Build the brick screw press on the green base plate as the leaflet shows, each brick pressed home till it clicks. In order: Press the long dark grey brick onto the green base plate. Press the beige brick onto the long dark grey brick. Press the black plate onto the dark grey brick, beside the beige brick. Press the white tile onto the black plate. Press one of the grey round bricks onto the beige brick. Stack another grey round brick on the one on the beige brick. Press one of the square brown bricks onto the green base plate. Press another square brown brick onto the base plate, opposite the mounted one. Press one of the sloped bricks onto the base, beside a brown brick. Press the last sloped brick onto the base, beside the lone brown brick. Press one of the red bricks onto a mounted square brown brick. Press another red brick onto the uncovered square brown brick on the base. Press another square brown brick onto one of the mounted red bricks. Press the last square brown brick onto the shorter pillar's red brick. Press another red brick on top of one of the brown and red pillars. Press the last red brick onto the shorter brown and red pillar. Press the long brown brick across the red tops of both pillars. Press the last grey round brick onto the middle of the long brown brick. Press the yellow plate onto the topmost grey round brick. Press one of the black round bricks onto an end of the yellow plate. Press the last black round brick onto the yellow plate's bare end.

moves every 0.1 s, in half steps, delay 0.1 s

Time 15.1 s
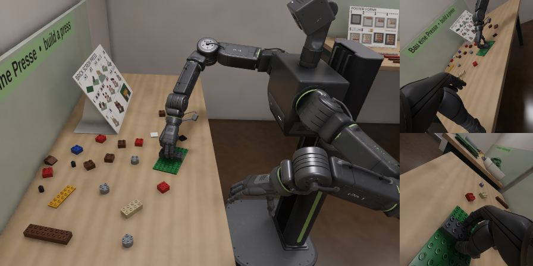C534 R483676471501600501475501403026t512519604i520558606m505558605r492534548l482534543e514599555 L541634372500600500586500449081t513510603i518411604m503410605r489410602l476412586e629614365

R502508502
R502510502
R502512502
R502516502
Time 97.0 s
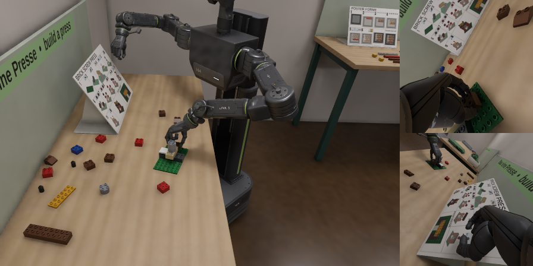C534 R407634606500600501481501402007t515526591i515554592m505537563r491534555l482533550e463602678 L486675485495598482597500475025t512480604i521443605m506442605r492465548l482465543e572604454

L499508494500496500500
L499508494500494500500
L500508497
L501506498
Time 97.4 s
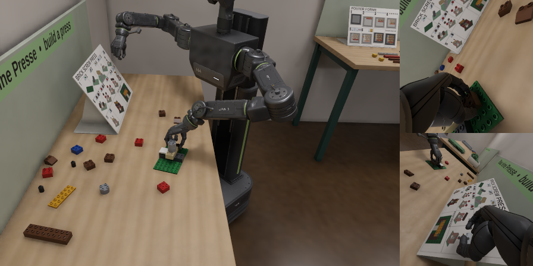C534 R407634606500600501481501402007t515526591i515554592m505537563r491534555l482533550e463602678 L486676484496598482597500477025t512480604i521443605m506442605r492465548l482465543e572604453

L501506498
L501508498t505465485r500499499l500500499
L501510498
L503514500
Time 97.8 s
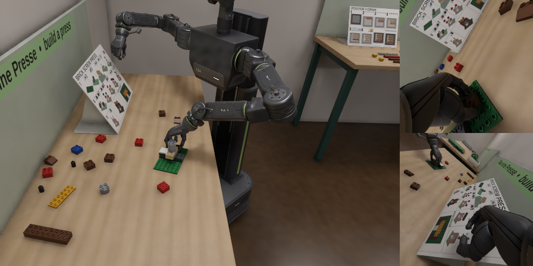C534 R407634606500600501481501402007t515526591i515554592m505537563r491534555l482533550e463602678 L486677484496598481598500478025t513480604i521443605m506442605r492465547l482465543e571605454

L503516500
L503522500
hold
hold
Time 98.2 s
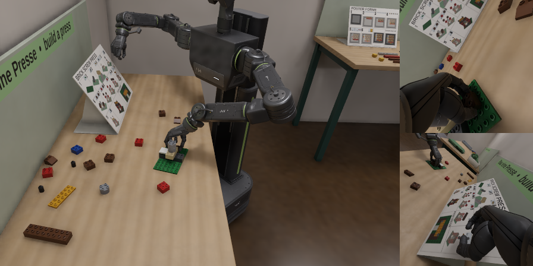C534 R407634606500600501481501402007t515526591i515554592m505537563r491534555l482533550e463602678 L486679484495598481598500478025t512481604i520443605m505443605r492464547l482465543e571606454

hold
L503508500t503473490i498514496m499513495
L503500500t501490498i499505499m500504499
Lt500501500i500499500m500499500
L503500500
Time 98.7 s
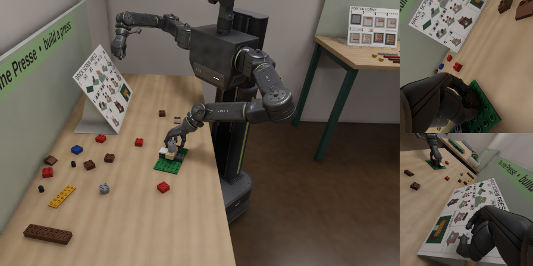C534 R407634606500600501481501402007t515526591i515554592m505537563r491534555l482533550e463602678 L486678484496598481598500478027t512482604i520443605m505442605r492464547l482465543e571606454

Lt500501500i500498500m500498500
L503500500t500501500i500497500m500498500
L503494500t501505500i500493500m500494500r500501501l500500501
L503482500t501506500i500491501m500494500r500502503
L502454501t501503500i500492500m500497500r500501505l500501503e507468498
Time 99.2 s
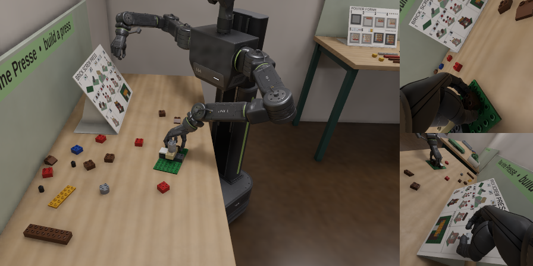C534 R407634606500600501481501402007t515526591i515554592m505537563r491534555l482533550e463602678 L486678484496598481598500478036t512486604i520437605m505437605r492465547l482465543e571606454

L498428499i500498500m500499500l501502505
L486402495502498501500t500499500i500501500r500500502
L469390488504494498500i500502500r500500502l500500503
L440398479507492498500l500500501
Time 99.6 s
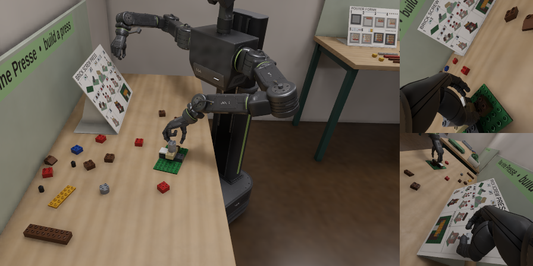C534 R407634606500600501481501402007t515526591i515554592m505537563r491534555l482533550e463603678 L485666483496598482598500479041t513488604i520434605m505435605r492466552l482467548e572600453

L412418470510490497500r500500502l500500502e432444500
L389446460511490499500
L377470456510490500500r500500502
L371492454510488500500
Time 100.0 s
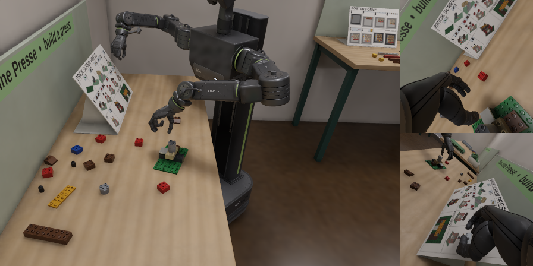C534 R407634606500600501481501402007t515526591i515554592m505537563r491534555l482533550e463603678 L470654478499599487599499484040t513487604i520434605m505435605r492466554l482467550e563591454

L371510454509488502500
L374524454509488502500e386524521
L374534454509488502500e388534528
L378546455509488502500e388546535
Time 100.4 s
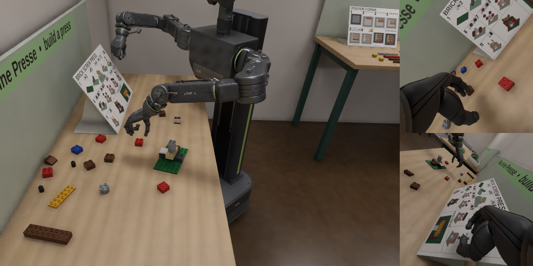C534 R407634606500600501481501402007t515526591i515554592m505537563r491534555l482533550e463603678 L449655471500600493600499490040t513487604i520434605m505435605r492466555l482467550e545592456

L384554457509488502500e393560541
L404554464506490502500e409558543
L429550471505492504500
L455540480503494502500
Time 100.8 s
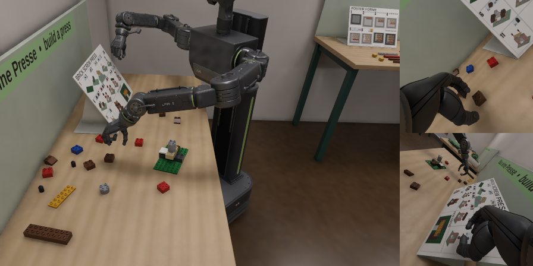C534 R407634606500600501481501402007t515526591i515554592m505537563r491534555l482533550e463603678 L430663465501600499600499496040t513487604i520434605m505435605r492466555l482467550e527600462

L474530488
L488518493
L495510496499498502500
hold
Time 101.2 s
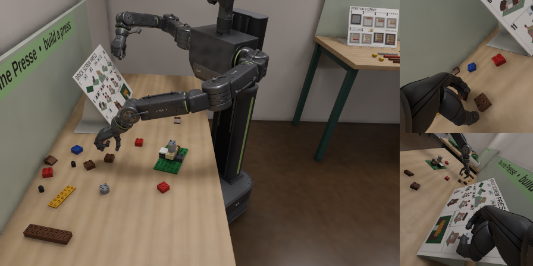C534 R407634606500600501481501402007t515526591i515554592m505537563r491534555l482533550e463602678 L425668463500600500600500498040t513487604i520434605m505435605r492466555l482467550e521606466

L503502500
hold
hold
L497518508t500502500i500498500m500498500
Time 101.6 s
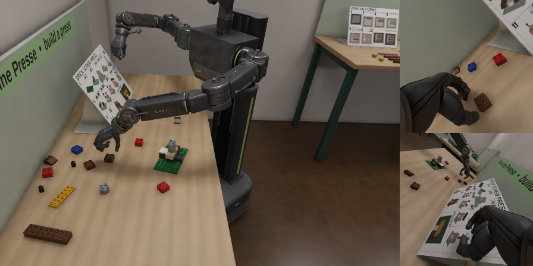C534 R407634606500600501481501402007t515526591i515554592m505537563r491534555l482533550e463602678 L425668463500600500600500498040t513487604i520434605m505435605r492466555l482467550e520606466

L493538515500502500500
L491552518
L495552514
L497542508
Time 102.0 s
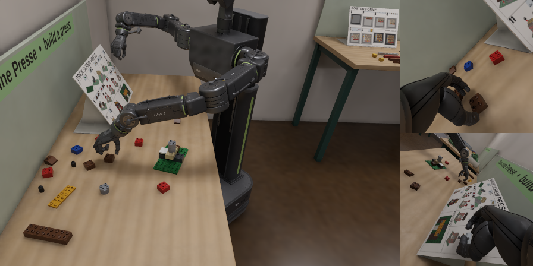C534 R407634606500600501481501402007t515526591i515554592m505537563r491534555l482533550e463602678 L424674465500600500600500498044t513489604i520433605m505433605r492466555l482467550e519609468

L500530503
L502518501
hold
hold
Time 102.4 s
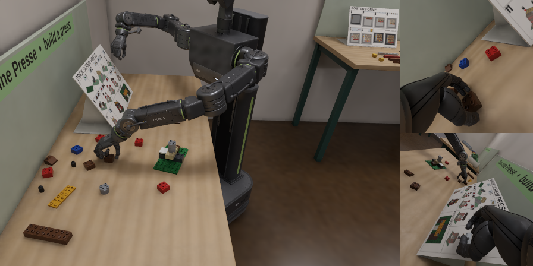C534 R407634606500600501481501402007t515526591i515554592m505537563r491534555l482533550e463602678 L423679465500600500600500498044t513489604i520433605m505433605r492466555l482467550e517613469

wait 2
Lt500495500i500505500m500505500
hold
Lt500495500i500505500m500505500
Lt500496500i500505500m500505500
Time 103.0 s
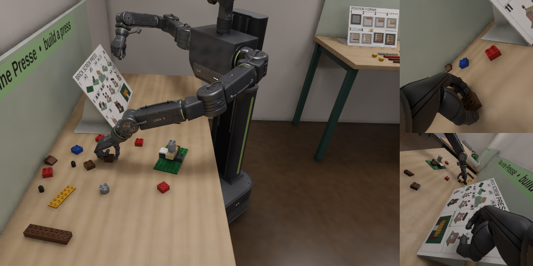C534 R407634606500600501481501402007t515526591i515554592m505537563r491534555l482533550e463602678 L423680465500600500600500498037t513486605i520436605m505436605r492466555l482467550e517613469

Lt500496500i500504500m500505500
Lt500496500i500504500m500505500
Lt500501500i500504500m500499500
Lt500493499i499502500m500503499
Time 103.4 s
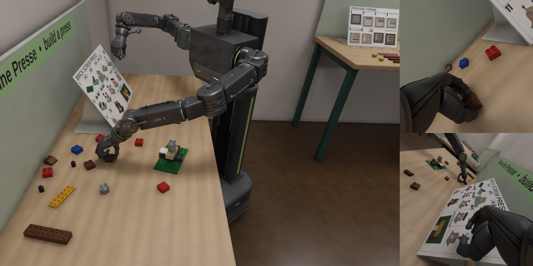C534 R407634606500600501481501402007t515526591i515554592m505537563r491534555l482533550e463602678 L423680465500600500600500498029t513483605i520441605m505441605r492466555l482467550e517613469

Lt501479495i499508498m500509497r500500498l500500498
Lt503467488i498514496m499515494
L502494501t504466485i498517494m499516493r500500497l501500498
L502486501t504466486i498518494m499518493l501499498
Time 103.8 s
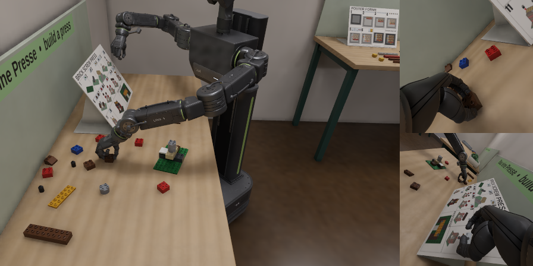C534 R407634606500600501481501402007t515526591i515554592m505537563r491534555l482533550e463602678 L423680465500600500600500498026t513480604i520442605m505442605r492466554l482467549e517613469

L510474500500502500500r500500498
L526458499500504500500r500500498l500500498e525468477
L549446495502506501500t504466485r500500498l500500498e550456461
L579438492502508501500
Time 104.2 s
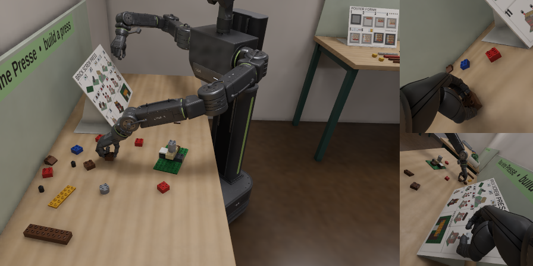C534 R407634606500600501481501402007t515526591i515554592m505537563r491534555l482533550e463603678 L424676465500600500600500497026t513480604i520442605m504442605r492466551l483466546e519611468

L604438489502510501500r499500498l500500498
L620444488500512500500
L627452486501514498500
L630462489501514498500r500499499l500499499e621474464
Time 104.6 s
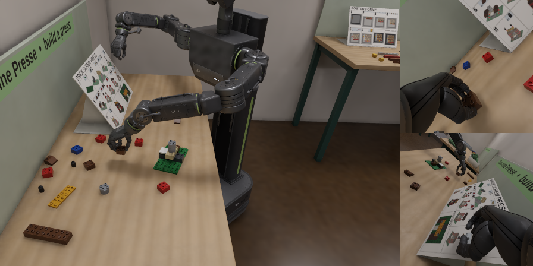C534 R407634606500600501481501402007t515526591i515554592m505537563r491534555l482533550e463603678 L438667464499600499600501492025t513480604i520442605m504442605r492466549l482466544e534603459

L631476487501514498500e625484472
L635490488501512498500e625492482
L631510487501512498500e621504490
L625534488501512498500t503466486r500499499e611516497
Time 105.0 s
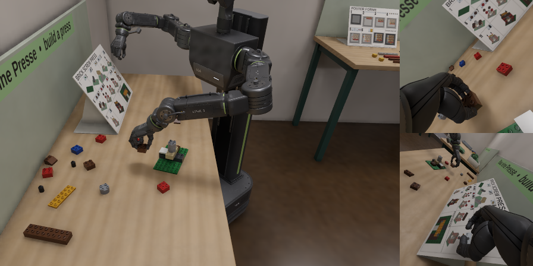C534 R407634606500600501481501402007t515526591i515554592m505537563r491534555l482533550e463602678 L459662461499600499599501484025t513480604i520442605m504442605r492465548l482465543e554599453

L604550489501512498500e584522502
L578558494501510498500
L548552497501508498500
L528542499
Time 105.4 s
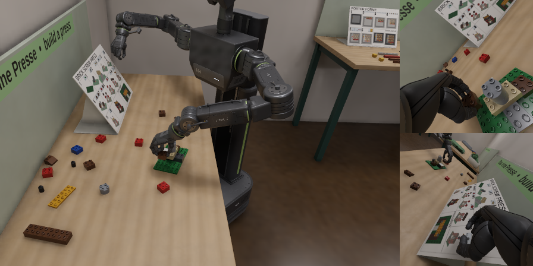C534 R407634606500600501481501402007t515526591i515554592m505537563r491534555l482533550e463603678 L477669459499600499598501478025t513480604i520442605m504442605r492465547l482465543e570602453

L516528499
hold
hold
hold
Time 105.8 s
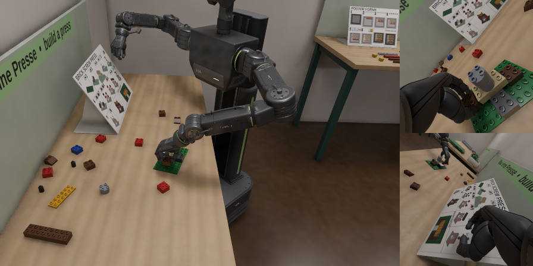C534 R407634606500600501481501402007t515526591i515554592m505537563r491534555l482533550e463603678 L480674459499600500597500476025t513480604i520442605m504442605r492465547l482465543e572605454

hold
L500504503500502500500
L501506506
L502510507
L502508507500502500500
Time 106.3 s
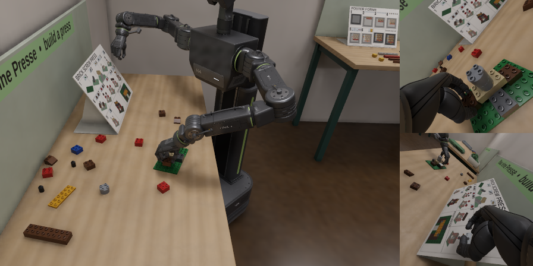C534 R407634606500600501481501402007t515526591i515554592m505537563r491534555l482533550e463603678 L480675459500600500597500476025t513480604i520442605m504442605r492465547l482465543e572605453

L502508504
L500506503
L502506501
L502508501
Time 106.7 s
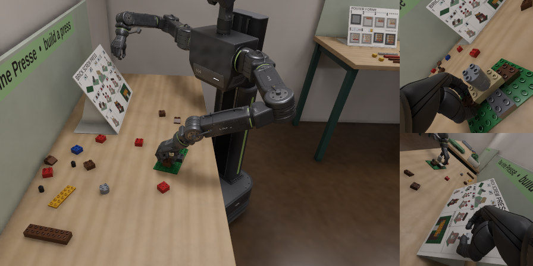C534 R407634606500600501481501402007t515526591i515554592m505537563r491534555l482533550e463603678 L480676460500600500597500475025t513480604i520442605m504442605r492465547l482465543e571606453

L502510501
L502512501
L502518501
L503522500
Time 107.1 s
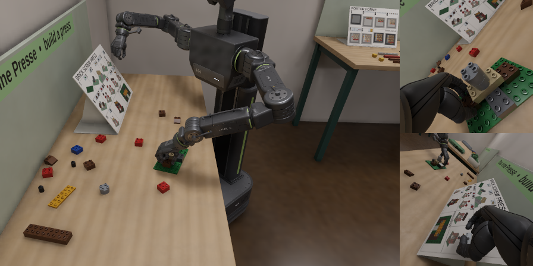C534 R407634606500600501481501402007t515526591i515554592m505537563r491534555l482533550e463603678 L480677460500600500597500475025t513480604i520442605m504442605r492465547l482465543e571606453

hold
L503516500500500500500
hold
hold
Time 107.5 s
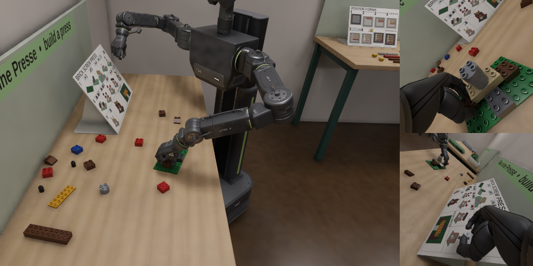C534 R407634606500600501481500402007t515526591i515554592m505537563r491534555l482533550e463603678 L480678460499600499597501475025t513480605i520442605m504443605r492465547l482465543e571607453

hold
Ri500501501
Rt500494506i499508508m500501509
Rt499481513i501520513m499512529
Rt499471512i504529510m498531539
Rt500472505i504523503m500548530
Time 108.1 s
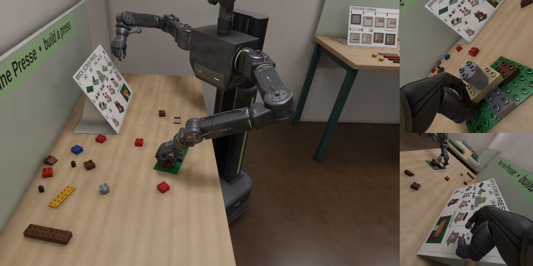C534 R407634606500600501481500402020t515518598i514564601m505538576r491534555l482533550e463603678 L480678460499600499597501475025t513480605i520442605m504443605r492465547l482465543e571607453

Rt499483500i504511500m501535513
Rt499491499i503506499m502524502
hold
hold
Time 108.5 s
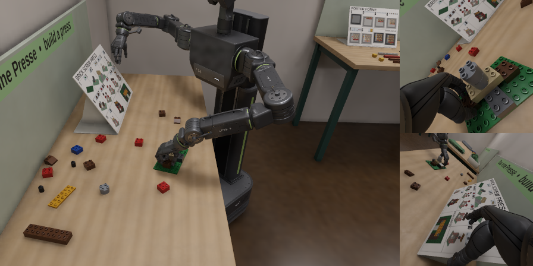C534 R407634606500600500481500402081t513491603i519588605m505584606r491534555l482533550e463603678 L480678460499600499597501475025t513480605i520442605m504443605r492465547l482465543e571607453

hold
R517492485503480500500t500505501i500495501m500495499e490486497 L503508500t502481495i499509498m500509497
R532486472503460500500t500511501i500489501m500489499e479470491 L503500500t500499500i500501500m500501500e496498499
R550488455506440499500t500514501i500488501m500489500e468454486 Lt500501500i500499500m500499500
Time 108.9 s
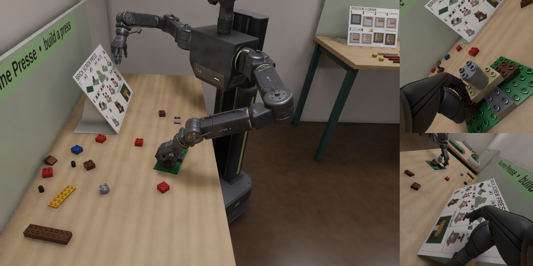C534 R408633606500600501483501401081t513491604i520588605m506588606r491534555l482533550e462603678 L480678460499600499597501475026t513481605i520442605m504442605r492465547l482465543e571607453

R563496445506428499500t499513500i500489500m500488500e459454481 L503500500t500501500i500498500m500499500
R572506439506422499500t499511500i500489500m500488500e448464473 Lt500501500i500498500m500498500
R579514437504418501500t500506500i500497500m500496500l500500499e442478468 Lt500502500i500498500m500498500
R583522435504418501500m500499500l501500500e435492463 L502492501t500507499i500494500m500493500r500500502l500500501
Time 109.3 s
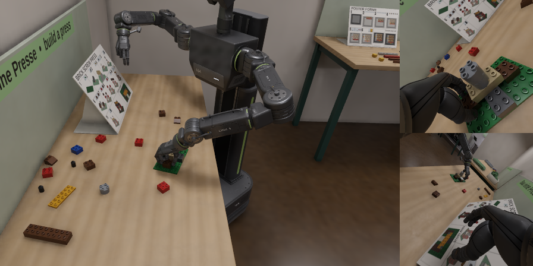C534 R416632598499600504520504402053t512507604i520572606m505572605r491534555l482533550e456596675 L480678460500600500597500475031t513483605i520440605m504440605r492465547l482465543e571606453

R585526432504418501500i500500499m500499500e424506452 L504480501t500505500r500501503l500502504
R589532427504420501500t500510499i500494499m500494499r500500499l500500499e415518443 L516462499500498500500t500502500i500497500m501497500r500503504l500501503
R593536425503420502500t500502500i500499500m500498500r501500500l500499500 L534444496500496500500t500499500r500501505
R598540421502422504500t500503500i500498500m500498500 L560428491500490500500l500500501
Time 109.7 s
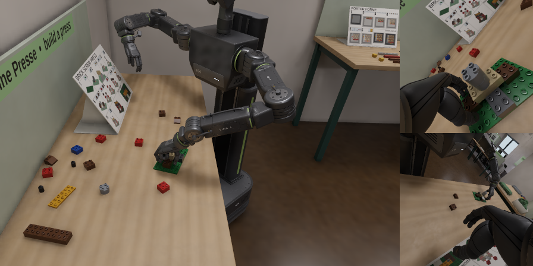C534 R430637586495600506562507422045t513512604i520569605m505569605r491534555l482533550e445596668 L481676460500600500597500475042t512488605i520434605m505434605r492466550l482467546e572605454

R602544420502424504500t500496500l500500501 L585422487500486500500r500499503l500500501
R603548418502428504500i500499500 L603420484500484500500r500500502l500500501
R605550416502434504500r499500500 L612420482501484498500l501500501
R603552415500442503500t500499500e419540350 L615422482501484498500l501500501
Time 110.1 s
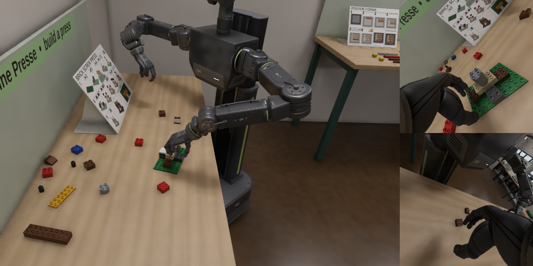C534 R445644573491599505589511455043t513512604i520568605m505567605r492533555l482533550e429602652 L492664458499600499598501482040t513487604i520434605m505435605r492466555l481466547e587601457

R602554417500450503500e432526342 L618426484501482498500l500500501
R600556418498456503500e447506336 L619428483501482498500l500500501
R599558420498464503500e463512335 L622430482503482500500l500500501
R597560423498472503500e480524339 L622432482501484498500
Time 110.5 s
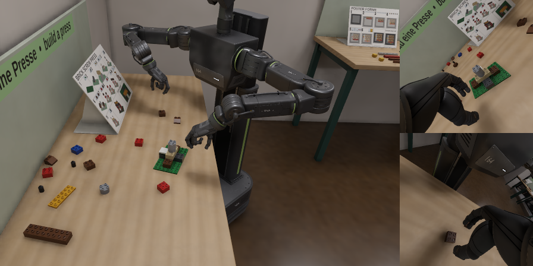C534 R462653559488599503598513485044t513511604i520568605m505567605r491533555l482533550e416608626 L511651455499600499600501492040t513487604i520434605m505435605r492466555l482467548e607601466

R593560425499478502500e496538348 L622434482501484498500l500500501
R580556435e507538372 L623438484501482498500
R565548449498492499500 L625442482501482498500
R544536466 L627448482501482498500
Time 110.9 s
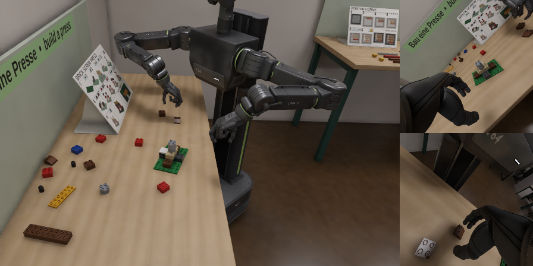C534 R477663546486599501599514500044t513511604i520568605m505567605r491533555l482533550e414612600 L531641452499600499600501501040t513487604i520434605m505435605r492466555l482467550e622604480

R527526478 L626456483501484498500l501501500
R513516490497500500500 L611472487501486498500e537502566
L590486488501488498500e529490555
L562498492e519482537
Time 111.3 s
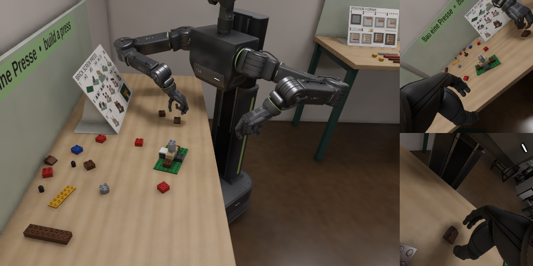C534 R483668541486599500599514501044t513511604i520568605m505567605r491533555l482533550e416616592 L551633449499600500599501511040t513487604i520434605m505435605r492466555l482467550e631608494

L539504495501494498500e512482524
L521506499e508488516
R499498502 L510504500
hold
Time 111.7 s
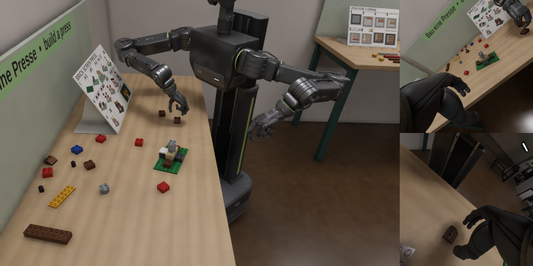C534 R483668541486599500599514501044t513511604i520568605m505567605r491533555l482533550e416617592 L559634447499600501599501515040t513487604i520434605m505435605r492466555l483468550e634605499

hold
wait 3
L499498504
L498496506
hold
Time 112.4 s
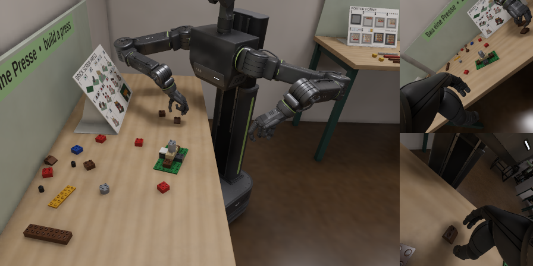C534 R483668541486599500599514501044t513511604i520568605m505567605r491533555l482533550e416616592 L560634447500600501599500515040t513487604i520434605m505435605r492466555l483468550e634605500

hold
hold
R504518511
R505538519
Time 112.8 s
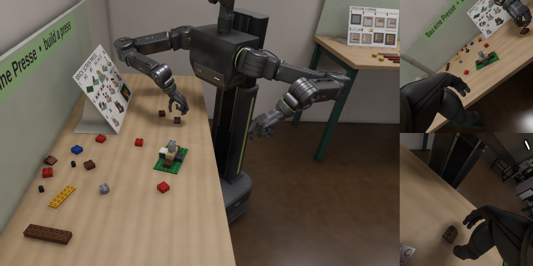C534 R483668541486599500599514501044t513511604i520568605m505567605r491533555l482533550e416616592 L560634447500600501599500515040t513487604i520434605m505435605r492466555l483468550e634605500

R506552522
R504552518
R503542510
R501532506500498500500
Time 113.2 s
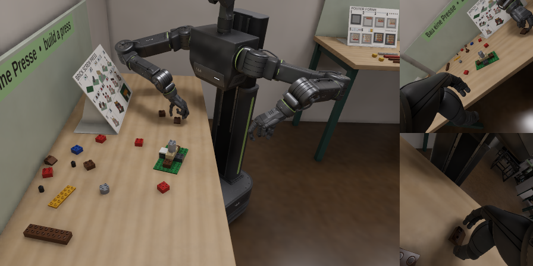C534 R484676544486599500599514501044t513511604i520568605m505567605r491533555l482533550e417620594 L560634447500600501599500515040t513487604i520434605m505435605r492466555l483468550e634605500

hold
R500508503
hold
hold
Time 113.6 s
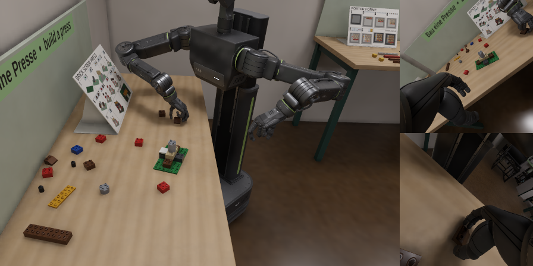C534 R484679544486599500599514502044t513511604i520568605m505567605r491533555l482533550e417622594 L560634447500600501599500515040t513487604i520434605m505435605r492466555l483468550e634605500

hold
Rt500505500i500495500m500495500
hold
Rt500505500i500495500m500495500
Rt500504500i500495500m500495500
Rt500504500i500495500m500496500
